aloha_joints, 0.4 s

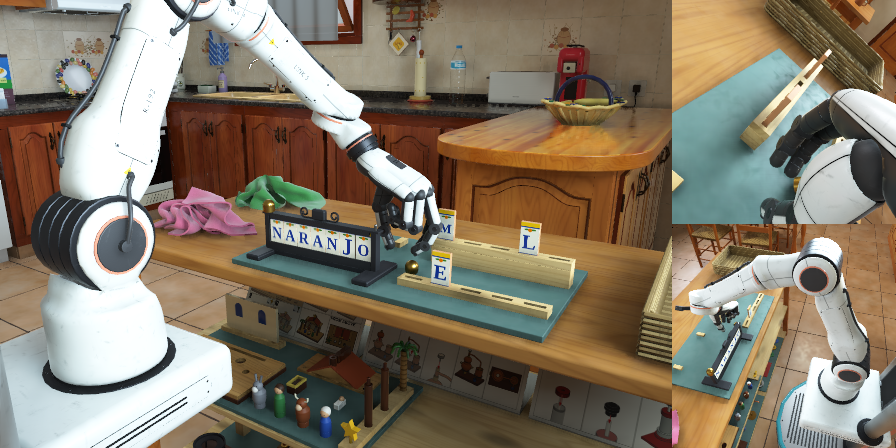R joints 3 21 104 -63 65 87, 628 -155 59, 1 0 -100, 17 -99 0, 36, tips 21 37 176, 33 95 178, 9 94 178, -14 57 94, -30 56 84. Torso joints 395. Camera -351 -650 425, 79 54 -29, 56 -83 -1
[0.053, 0.366, 1.809, -1.098, 1.132, 1.510, 0.27, 0.021, 0.037, 0.176, 0.033, 0.095, 0.178, 0.009, 0.094, 0.178, -0.014, 0.057, 0.094, -0.030, 0.056, 0.084, 0.395]

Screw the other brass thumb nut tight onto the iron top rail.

[0.061, 0.420, 1.797, -1.109, 1.159, 1.598, 0.27, 0.021, 0.037, 0.176, 0.033, 0.095, 0.178, 0.009, 0.095, 0.178, -0.014, 0.057, 0.093, -0.030, 0.056, 0.084, 0.395]
